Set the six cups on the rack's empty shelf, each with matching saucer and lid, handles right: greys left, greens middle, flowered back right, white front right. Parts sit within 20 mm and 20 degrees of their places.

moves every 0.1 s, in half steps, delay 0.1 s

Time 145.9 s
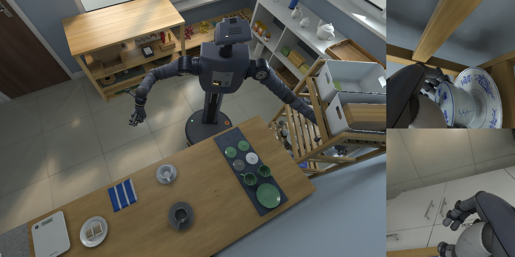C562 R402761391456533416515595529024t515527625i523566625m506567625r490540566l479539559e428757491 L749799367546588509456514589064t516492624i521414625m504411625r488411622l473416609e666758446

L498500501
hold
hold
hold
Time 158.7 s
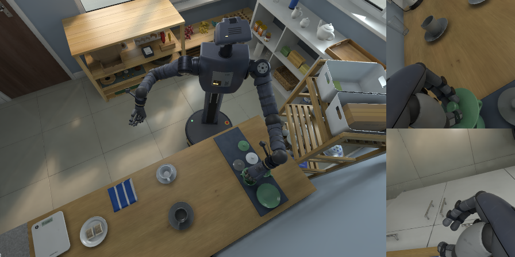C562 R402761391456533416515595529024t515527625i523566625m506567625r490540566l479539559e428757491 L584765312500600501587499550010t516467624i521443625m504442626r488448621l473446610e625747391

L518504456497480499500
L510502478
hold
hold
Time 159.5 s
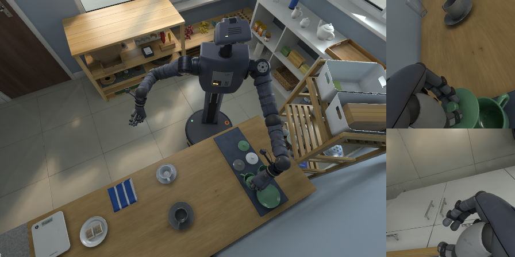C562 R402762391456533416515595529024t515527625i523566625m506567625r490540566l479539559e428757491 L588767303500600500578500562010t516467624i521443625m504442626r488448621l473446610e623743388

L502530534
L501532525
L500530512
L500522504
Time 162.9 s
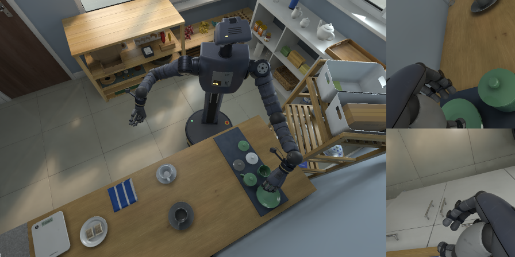C562 R402761391456533416515595529024t515527625i523566625m506567625r490540566l479539559e428757491 L609766300493599489563513576040t515481625i521425626m504425626r488425621l473423609e633749395

L589516461485474509500
L578532466485474509500
L571546470485474509500
L558548476486476508500
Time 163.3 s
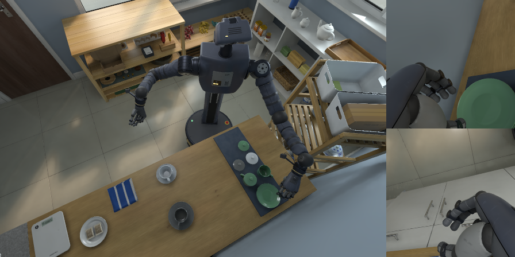C562 R402761391456533416515595529024t515527625i523566625m506567625r490540566l479539559e428757491 L627770291488596476546527585040t515481625i521425626m504425626r488425621l473423609e637749398

L542538481490482506500
L525524487493488504500
hold
hold
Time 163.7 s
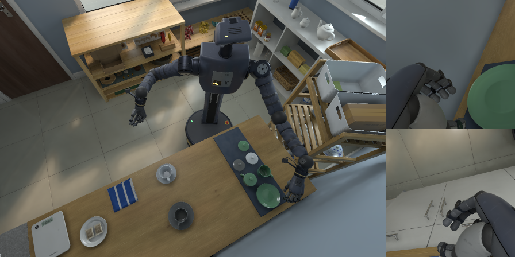C562 R402762391456533416515595529024t515527625i523566625m506567625r490540566l479539559e428757491 L636777287487594468534534588040t515481625i521425626m504425626r488425621l473423609e637752399

hold
L501500502
L501506502
L500518500
L497530499
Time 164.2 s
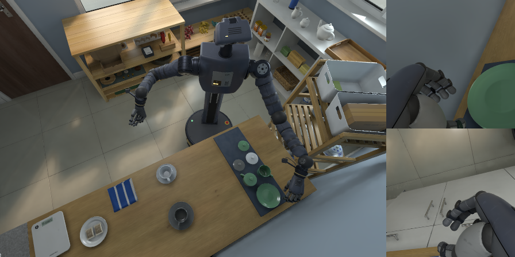C562 R402761391456533416515595529024t515527625i523566625m506567625r490540566l479539559e428757491 L636778288487594468534534588040t515481625i521425626m504425626r488425621l473423609e637752400

L496536498499500498500
L492532495
L485518495
L481508495
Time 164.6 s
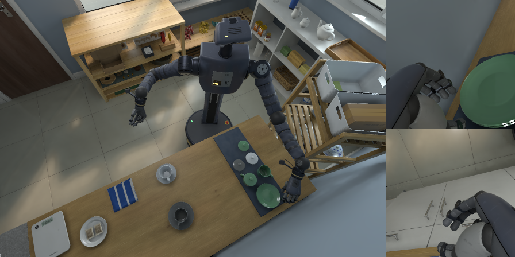C562 R402761391456533416515595529024t515527625i523566625m506567625r490540566l479539559e428757491 L634785287488594468534534588040t515481625i521425626m504425626r488425621l473423609e635754400

L478504495
L475504494
L475506494
L478508495
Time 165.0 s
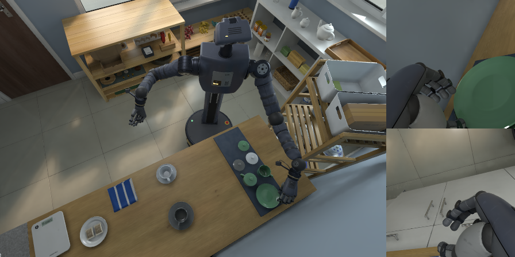C562 R402761391456533416515595529024t515527625i523566625m506567625r490540566l479539559e428757491 L630786286488594468534534588041t515481625i521425626m504425626r488425621l473423609e633754399

L483506496
L492504498
hold
L499502498
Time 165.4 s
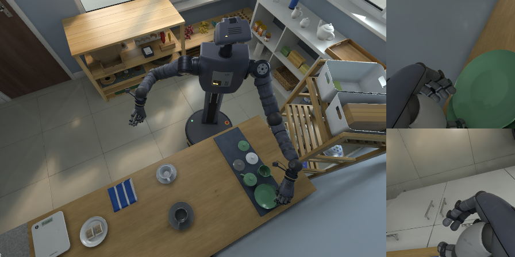C562 R402761391456533416515595529024t515527625i523566625m506567625r490540566l479539559e428757491 L626787285488594468534534588041t515481625i521425626m504425626r488425621l473423609e631755399

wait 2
Lt501500499
L500494500t501508499i500493499m500493499r500492500l500495500
L501482502t501519499i500484499m500484499r500484500l500488500
L499466503500502500500t500526500i500477500m500479500r500482500l500483498
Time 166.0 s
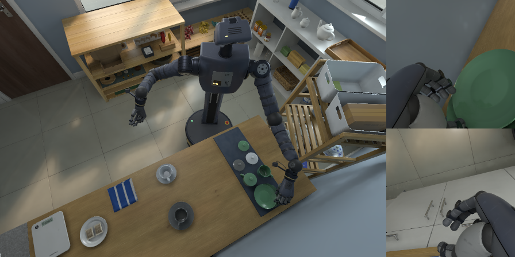C562 R402761391456533416515595529024t515527625i523566625m506567625r490540566l479539559e428757491 L626787285488594468534534588043t515482624i521424626m504424626r488423621l473422609e631755398

L495450508500504500500t500521500i500481500m500479500r500483500l500484496
L482436516500512493500m500487500r500489500l500490496
L460430530500520486500t500503500i500496500r500492500l500493497
L437436539501526483500
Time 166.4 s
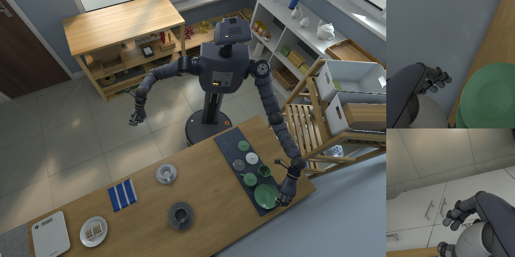C562 R402761391456533416515595529024t515527625i523566625m506567625r490540566l479539559e428757491 L624777287489594469539533586094t515509624i521400625m504399625r488401622l472402606e633753399

L425452546502530480500
L418472551503532479500r500499500
L412492555503532479500
L413508554503532479500
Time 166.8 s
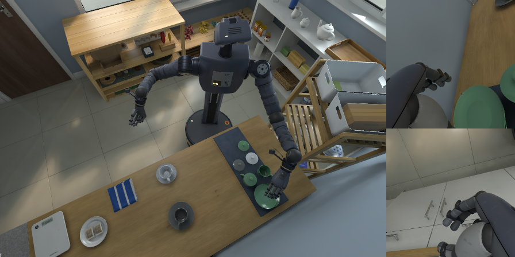C562 R402762391456533416515595529024t515527625i523566625m506567625r490540566l479539559e428757491 L609766297497596471561525575096t515509624i521398625m504398625r488398622l472399604e635754400

L418522551502532480500
L432526542501528483500
L451522531502522485500
L469514519502514492500e486508500
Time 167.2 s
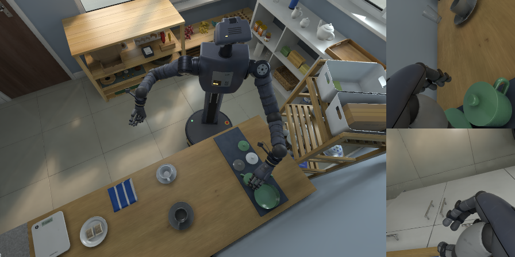C562 R402762391456533416515595529024t515527625i523566625m506567625r490540566l479539559e428757491 L592769308505596472579513559096t515509624i521398625m504398625r488397622l472398604e632758402

L488506507501506497500
hold
hold
hold
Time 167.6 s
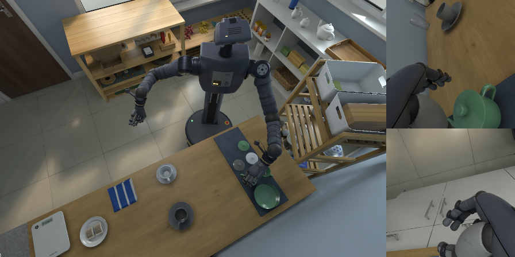C562 R402761391456533416515595529024t515527625i523566625m506567625r490540566l479539559e428757491 L588771310508596472584509554096t515509624i521398625m504398625r488397622l472398604e631759402

hold
L498506501493500497500
L498516504488498491500
L497526507483496487500
L496532509476496484500
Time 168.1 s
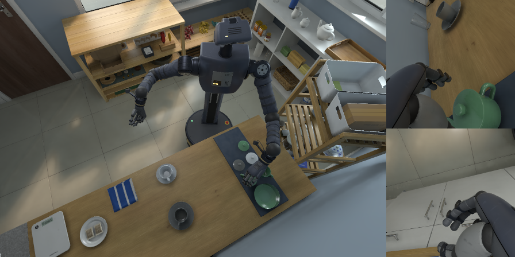C562 R402762391456533416515595529024t515527625i523566625m506567625r490540566l479539559e428757491 L588774310512593466584509554096t515509624i521398625m504398625r488397622l472398604e631762405

L496536509473498484500
L495536508473498484500
L498536504477498486500
L500534500484498489500
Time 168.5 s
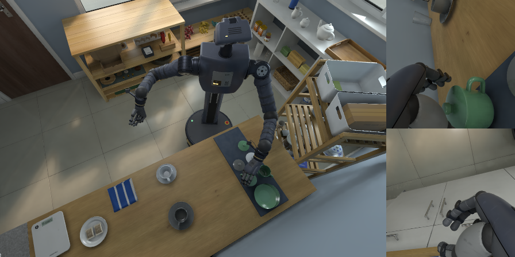C562 R402761391456533416515595529024t515527625i523566625m506567625r490540566l479539559e428757491 L587780311523584451583509554096t515509624i521398625m504398625r488397622l472398604e632767412

L502528496491498494500
L504520495
L502510496
hold
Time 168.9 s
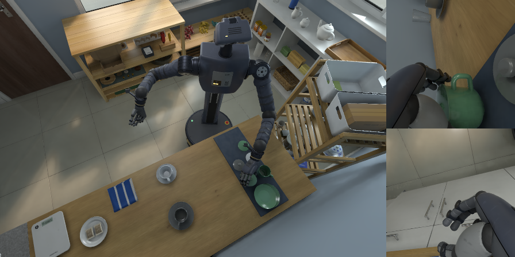C562 R402762391456533416515595529024t515527625i523566625m506567625r490540566l479539559e428757491 L588786311528579445583509555096t515509624i521398625m504398625r488397622l472398604e632770415

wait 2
Lt500494500i500503500m500505500r500505500l500502501
hold
Lt500495500i500504500m500505500r500505500
Lt500495500i500504500m500505500r500505500
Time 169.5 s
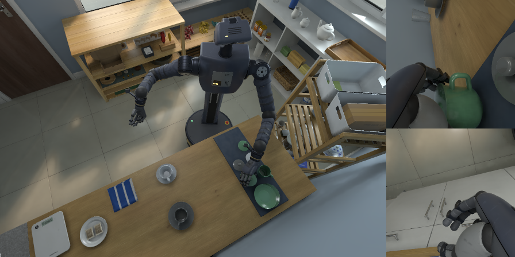C562 R402761391456533416515595529024t515527625i523566625m506567625r490540566l479539559e428757491 L588786310528579445583509555087t515504624i521401626m504401625r488401622l472400605e632770415

Lt500494500i500504500m500505500r500505500
Li500503500m500505500r500505500l500497499
Lt500495500i500503500m500505500r500505500
Lt500495500i500503500m500505500r500505500
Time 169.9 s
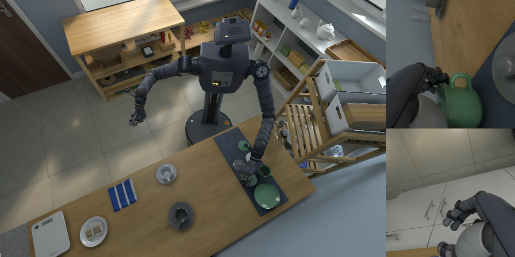C562 R402762391456533416515595529024t515527625i523566625m506567625r490540566l479539559e428757491 L588786310528579445583509555076t515498624i521406626m504407625r488407621l472399604e632770415

Lt500495500i500503500m500505500r500505500
Lt499500500i500503500m500505500r500505500
Li500503500m499500500r500505500
Li500503500m500499500r500501500
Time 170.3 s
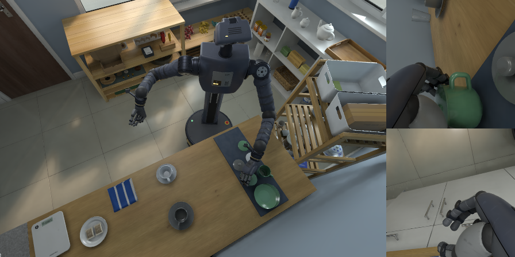C562 R402762391456533416515595529024t515527625i523566625m506567625r490540566l479539559e428757491 L588786310528579445583509555069t516495624i521410626m504411625r488413621l472399604e632770415

Li500503500m500499500r500499500
Li500503500
Li500503500
Li500503500
Lt500499500i500499500l500501500
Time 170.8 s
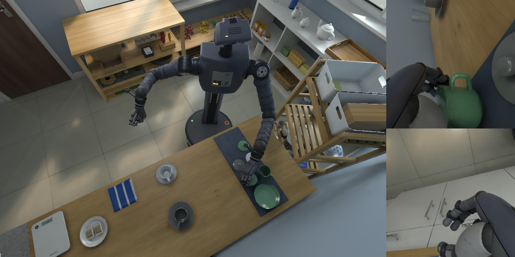C562 R402761391456533416515595529024t515527625i523566625m506567625r490540566l479539559e428757491 L588786310528579445583509555069t515496624i521414626m504411625r487413621l472399604e632770415

Lt501490501i500503500m500502500r500501500
Lt501481500i500507500m500505500r500502500l500502501
Lt501477498i500511499m500506499r500503500l499503501
Lt501479498i499512499m500507499r500504500
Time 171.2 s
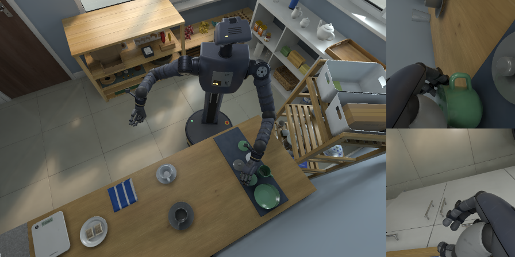C562 R402761391456533416515595529024t515527625i523566625m506567625r490540566l479539559e428757491 L588786310528579445583509555066t515494625i521414626m504411625r487413621l473403606e632770415

Lm500508499l500502501
Ll500503501
hold
Lt500479498l499500500
R509500492500496500500 L501492502l500502501
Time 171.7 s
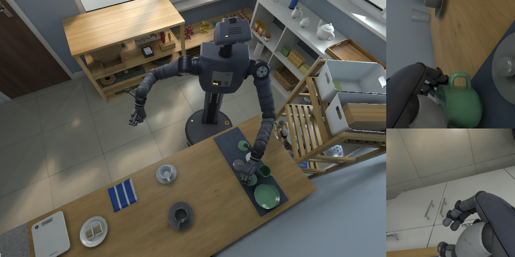C562 R402762391456533416515595529024t515527625i523566625m506567625r490540566l479539559e428757491 L588786310528579445583509555065t516493625i521414625m504412625r487414622l473410609e632770415

R527500479500492500500 L501478502
R548500461500484500500 L502458499
R568500443500476500500 L500440500499502498500
R579500434500472500500 L494432509t498479498l500499500
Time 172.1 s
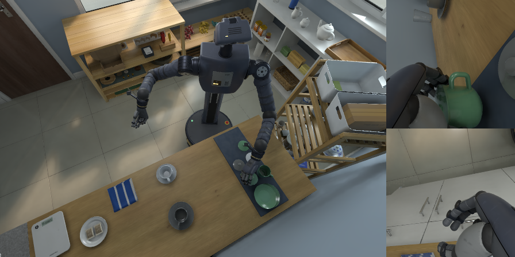C562 R408762386462533414513595530024t515527625i523566625m506567625r490540566l479539559e426756488 L588782311528579445583509555065t516493625i521414625m504412625r487414622l473411609e633769414

R582500435500472500500 L482440520500504500500
R583502437500472500500 L467454537500510500500
R586500437499470498500 L449466555500514500500
R577500445499472498500 L437472565500516500500
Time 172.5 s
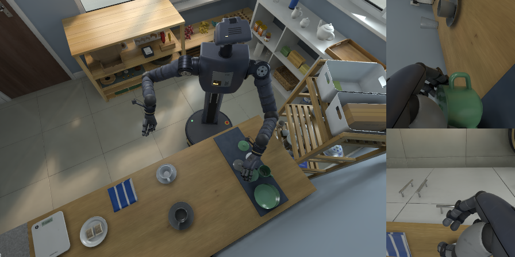C562 R429762369483533407505594532024t515527625i523566625m506567625r490540566l479539559e418749473 L583768317525578443586508550065t515493625i521414625m504412625r487414622l473411609e633767412

R559500459500478500500 L432474568500518500500
R536500475500486500500 L433476570500518500500
R515500491 L434476569500516500500
L434474569501516502500e473510498
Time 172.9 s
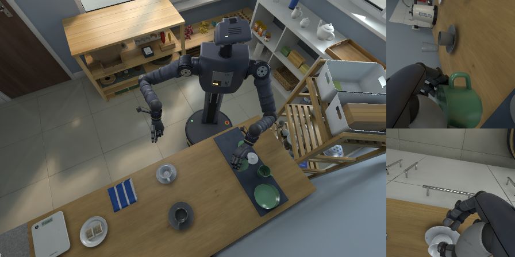C562 R441762361495533406501595533024t515527625i523566625m506567625r490540566l479539559e416747466 L567763331517578440592509538065t515493625i521414625m504412625r487414622l473411609e631769412

L434474569501518502500
L433476570502518499500t497479498i500512500
L433474567502518499500
L443478559500516500500
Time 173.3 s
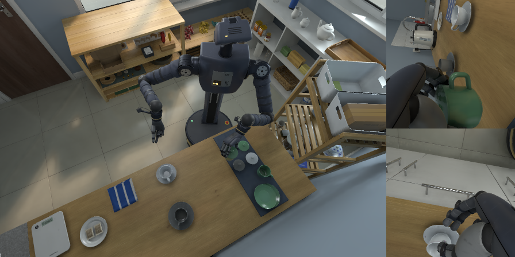C562 R441762361496533406501595533024t515527625i523566625m506567625r490540566l479539559e416747466 L554758345510578439596508527065t515493625i521414625m504412625r487414622l473411609e626770411

L456484546500512500500
L473488529
L489494512
hold
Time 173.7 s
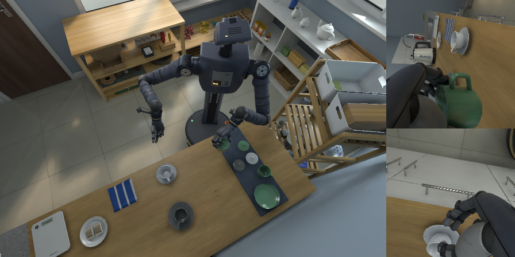C562 R441762361496533406501595533024t515527625i523566625m506567625r490540566l479539559e416747466 L544754355505578438598508518065t514493625i521414626m504412625r487414622l473411609e620770408

hold
L503498501500502500500
L501498502
Lt500479498r501504500
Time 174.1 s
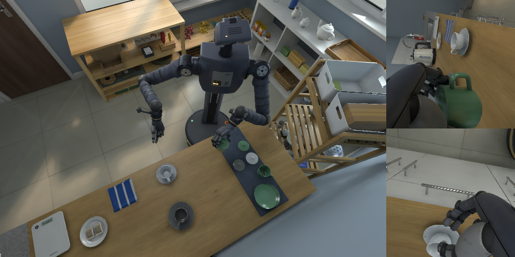C562 R441762361496533406501595533024t515527625i523566625m506567625r490540566l479539559e416747466 L544755355505578438598508518065t514493625i521415626m504412625r487414622l473411609e620770408

hold
hold
R503500501
hold
hold
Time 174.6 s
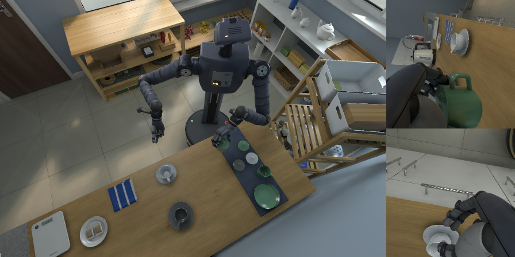C562 R441762361496533406501595533024t515527625i523566625m506567625r490540566l479539559e416747466 L544754355505578438598508518065t514493625i521415626m504412625r488414622l473411609e620770408

hold
B499500503
B496500513
B491500527
R504498500 L504498502 B486500540
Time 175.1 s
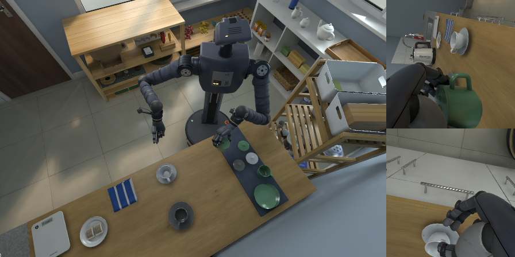C562 R443762360498533406501595533024t515527625i523566625m506567625r490540566l479539559e416747464 L546755356506578438598508520065t514493625i521415626m504412625r488414622l473411609e621770411

B481499549
B478499556
L502496503 B477499559
B477499563
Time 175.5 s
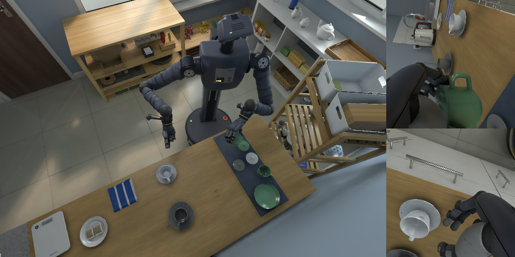C562 R468762352515533407494595532024t515527625i523566625m506567625r490540566l479539559e422747447 L569755368517578440592508538065t514493625i521415626m504412625r488414622l473411609e634770439

R500500500 L500498500500498500500 B477499565
B477499562
Lt501479498m500506500 B479499556
B483500548
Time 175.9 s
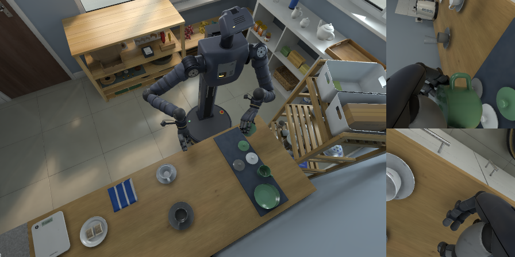C562 R492762349532533411489594531024t515527625i523566625m506567625r490540566l479539559e429747435 L589754383528578445583508555065t514493625i521415626m504412625r488414622l473411609e639770462

R497500499 B487500538
L498500497 B492500527
L498500497 B497500514
R497500499 L496500498 B501500510
